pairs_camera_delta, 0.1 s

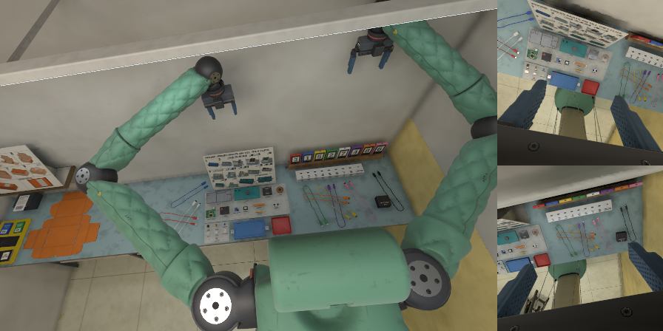R 453 -380 909, 11 51 85, 99 -14 -5, 110. L -97 -207 934, 14 46 88, 98 -20 -6, 78. Base. Camera 1422, -11 -51 -85

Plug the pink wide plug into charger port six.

R: position x=+0 y=+0 z=+0 rotation rx=+0.0 ry=+0.1 rz=+0.0 | L: position x=+16 y=+39 z=+50 rotation rx=+3.4 ry=+1.3 rz=-4.2 grip=-16 | base forward=+0 left=+0 turn_left=+0.0
